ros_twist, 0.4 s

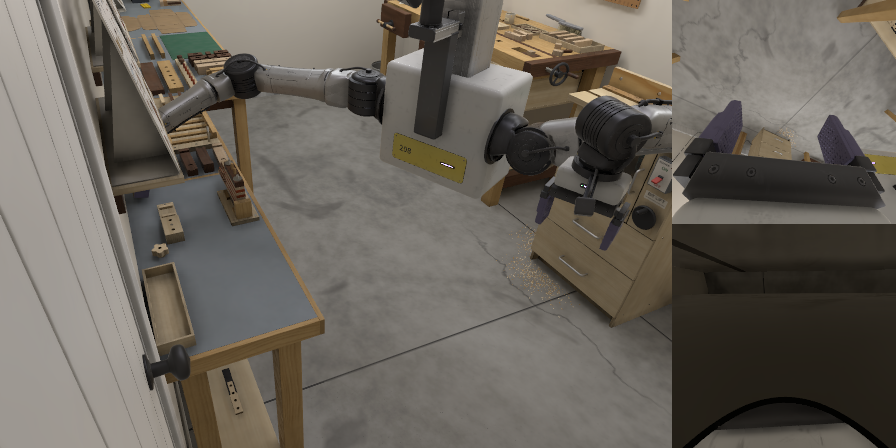R 523 -660 23, 27 -7 -96, -27 -96 0, 35. L 322 410 316, 0 0 -100, 0 -100 0, 94. Base. Camera 1080 531 784, -62 -52 -59, -65 76 2

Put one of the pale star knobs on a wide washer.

right_twist: {linear: {x: -0.005, y: 0.008, z: 0.040}, angular: {x: 0.00, y: 0.00, z: -0.06}}
right_gripper: {position: 0.000}
left_twist: {linear: {x: 0.000, y: 0.000, z: 0.000}, angular: {x: 0.00, y: 0.00, z: 0.00}}
left_gripper: {position: 0.094}
cmd_vel: {linear: {x: 0.000, y: 0.000}, angular: {z: 0.000}}
